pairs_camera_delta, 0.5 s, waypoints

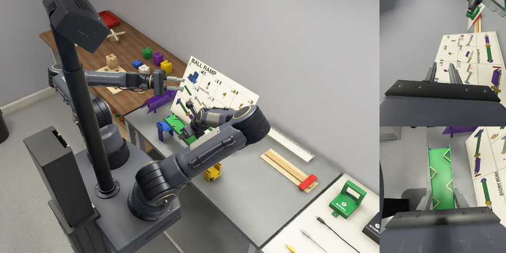R -15 28 1503, -38 27 88, 75 -47 47, 53. L -41 -189 1574, 99 10 -13, -2 87 50, 30. Base. Camera 2015, -1 -71 -70

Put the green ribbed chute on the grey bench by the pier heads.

R: position x=-7 y=+2 z=+9 rotation rx=+0.6 ry=-0.3 rz=+0.2 grip=-9 | L: position x=+0 y=+0 z=+0 rotation rx=+0.0 ry=+0.0 rz=+0.0
